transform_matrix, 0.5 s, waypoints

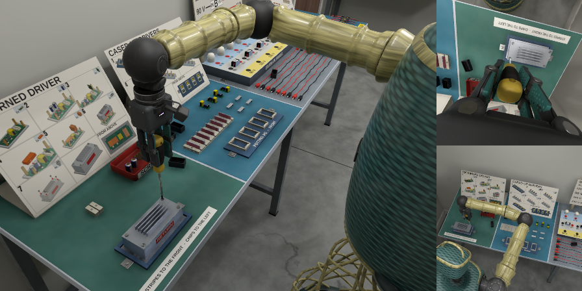R 614 175 210, -1 0 -100, 11 99 0, 31. Base. Camera 197 647 726, 37 -69 -62, -87 -49 3
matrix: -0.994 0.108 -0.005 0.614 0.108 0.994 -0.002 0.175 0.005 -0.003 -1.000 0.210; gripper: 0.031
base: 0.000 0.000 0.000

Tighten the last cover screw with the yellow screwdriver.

matrix: -0.679 0.734 -0.003 0.613 0.734 0.679 0.007 0.175 0.007 0.003 -1.000 0.214; gripper: 0.025
